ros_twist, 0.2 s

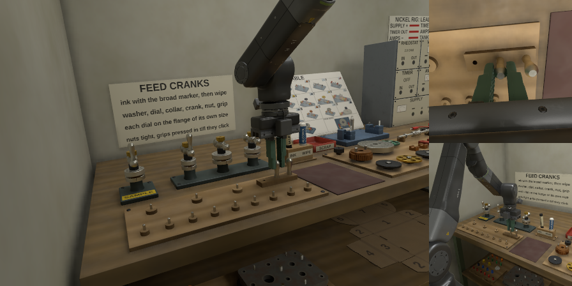R 569 64 918, 0 0 -100, 2 -100 0, 15. Camera 19 415 1129, 92 -32 -22, -35 -93 -8

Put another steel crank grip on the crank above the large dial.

twist: {linear: {x: 0.003, y: 0.003, z: 0.051}, angular: {x: -0.01, y: 0.01, z: 0.00}}
gripper: {position: 0.009}
